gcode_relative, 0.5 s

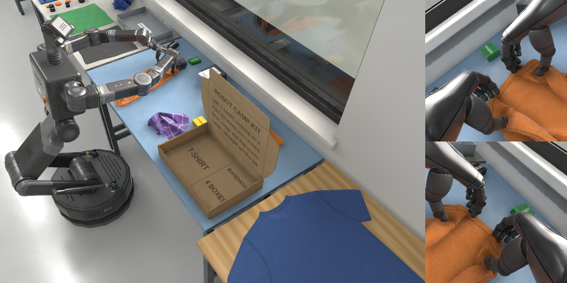R 711 13 20, -10 19 -98, 87 49 0, 43, tips 15 18 124, 21 76 125, 4 76 125, -12 76 122, -28 78 109. L 689 111 20, -4 -19 -98, -97 23 0, 44, tips 15 -17 124, 21 -76 125, 4 -76 125, -13 -76 122, -28 -78 109. Base. Camera -168 -1655 1385, 39 56 -74, 82 -57 1

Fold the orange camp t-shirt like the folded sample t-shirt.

T1 G91 G1 X0.0 Y0.0 Z0.0 A0.0 B0.0 C0.0 S27.0
T1 M100 (thumb) 0.9 13.6 -2.1
T1 M100 (index) 0.1 -6.4 -1.0
T1 M100 (middle) 0.0 -2.7 -0.2
T1 M100 (ring) 0.0 -4.6 0.0
T1 M100 (little) 0.9 -4.6 0.0
T2 G91 G1 X0.0 Y0.0 Z0.0 A0.0 B0.0 C0.0 S25.4
T2 M100 (thumb) 1.4 -15.4 -2.1
T2 M100 (index) 0.0 8.2 -1.0
T2 M100 (middle) 0.0 5.2 -1.1
T2 M100 (ring) 0.0 6.1 0.0
T2 M100 (little) -0.1 6.2 0.0
